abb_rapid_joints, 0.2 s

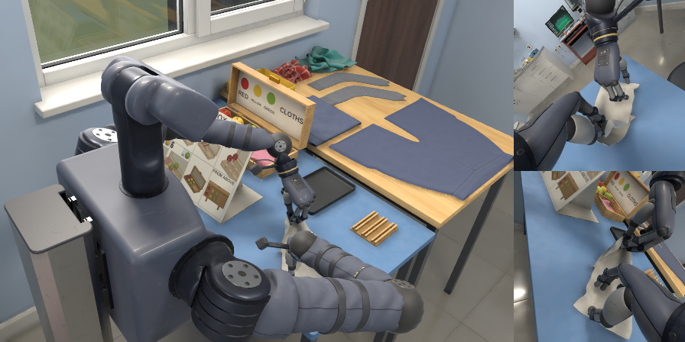R joints 71 25 -107 101 -145 43 -125, 478 23 27, 1 1 -100, 69 72 1, 38, tips 15 20 124, 24 73 126, 6 74 125, -10 40 66, -22 39 60. L joints 69 37 -84 78 106 -57 -58, 561 115 93, 1 0 -100, -4 100 0, 0, tips 14 -38 125, 24 -47 124, 7 -48 125, -10 -43 56, -22 -42 51. Torso joints 699. Base. Camera -243 -606 1061, 53 60 -60, 78 -63 7
T_ROB_R: MoveAbsJ [71.3,25.0,-107.2,100.9,-145.1,42.7,-124.9], vmax, fine, tool0;
T_ROB_R: g_MoveTo 38.3;
T_ROB_R: Set_thumb [15.1,20.2,123.9];
T_ROB_R: Set_index [23.5,73.0,125.8];
T_ROB_R: Set_middle [6.2,74.0,125.4];
T_ROB_R: Set_ring [-9.7,40.2,66.1];
T_ROB_R: Set_little [-21.6,38.9,59.6];
T_ROB_L: MoveAbsJ [69.2,36.8,-83.6,78.0,105.8,-57.1,-58.0], vmax, fine, tool0;
T_ROB_L: g_MoveTo 0.0;
T_ROB_L: Set_thumb [14.3,-38.4,125.0];
T_ROB_L: Set_index [23.7,-46.6,124.5];
T_ROB_L: Set_middle [6.6,-47.5,125.3];
T_ROB_L: Set_ring [-10.1,-43.4,55.7];
T_ROB_L: Set_little [-21.9,-41.7,51.0];
Set_torso [699.4];
Set_base [0.0,0.0,0.0];

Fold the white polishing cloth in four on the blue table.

T_ROB_R: MoveAbsJ [70.6,24.8,-107.3,100.2,-146.0,42.2,-124.8], vmax, fine, tool0;
T_ROB_R: g_MoveTo 38.2;
T_ROB_R: Set_thumb [15.2,20.1,123.9];
T_ROB_R: Set_index [23.6,73.2,125.9];
T_ROB_R: Set_middle [6.2,73.8,125.8];
T_ROB_R: Set_ring [-9.7,40.2,66.6];
T_ROB_R: Set_little [-21.2,38.9,59.9];
T_ROB_L: Set_thumb [19.9,-75.8,105.5];
T_ROB_L: Set_index [17.0,-30.3,116.7];
T_ROB_L: Set_middle [3.3,-29.7,114.5];
T_ROB_L: Set_ring [-10.3,-43.7,55.4];
T_ROB_L: Set_little [-21.2,-40.8,51.7];
